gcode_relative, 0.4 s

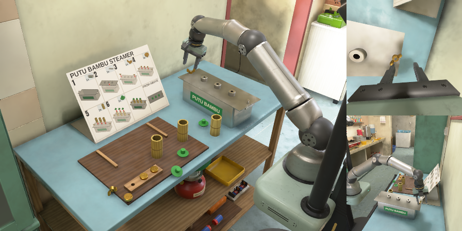R 746 -143 150, 23 -4 -97, 95 21 22, 50. Camera -256 1012 896, 57 -59 -57, -71 -70 2

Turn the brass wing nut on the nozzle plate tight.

G91 G1 X-12.3 Y33.7 Z-0.9 A-1.2 B0.4 C5.1 S50.3
